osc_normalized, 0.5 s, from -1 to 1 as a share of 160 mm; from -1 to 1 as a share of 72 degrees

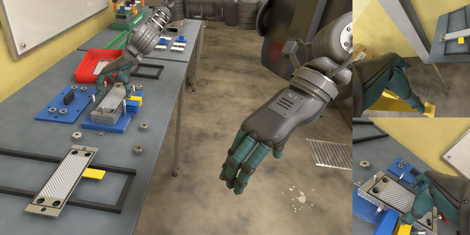R 519 -363 72, 1 -1 -100, 76 -65 1, 85, tips 15 -3 124, 24 97 126, 7 96 126, -10 40 66. L 496 235 229, 0 0 -100, -100 0 0, 96, tips 15 12 123, 21 -106 124, 4 -106 125, -13 -107 122. Base. Camera 792 433 533, -46 -69 -56, -85 53 5

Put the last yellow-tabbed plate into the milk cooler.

[0.375, 0.411, 0.180, 0.000, 0.000, 0.000, -0.76, 0.000, 0.000, 0.000, 0.000, 0.000, 0.000, 0.000, 0.000, 0.000, 0.000, 0.000, 0.000, 0.000, 0.000, 0.000, 0.000, 0.000, 0.000, -1.00, 0.000, 0.000, 0.000, 0.000, 0.000, 0.000, 0.000, 0.000, 0.000, 0.000, 0.000, 0.000, 0.000, 0.000, 0.000]
